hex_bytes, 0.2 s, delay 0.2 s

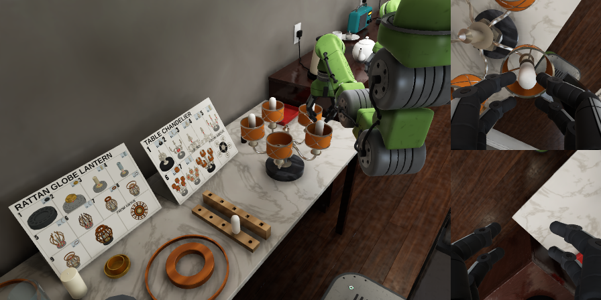R 611 577 1277, 0 100 -1, -100 0 -9, 60, tips 19 -38 147, 18 38 147, -18 38 146, -18 -38 147. L 303 610 1019, -2 100 1, 98 2 -18, 24, tips 18 20 146, 18 -20 146, -18 -20 146, -18 20 146. Base. Camera 923, -5 58 81, 100 8 0

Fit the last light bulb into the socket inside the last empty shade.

80080080080080080085A8008008008008008008008008008008008006A972287A7F6813581D01800800800800800800800800800800800800800800800
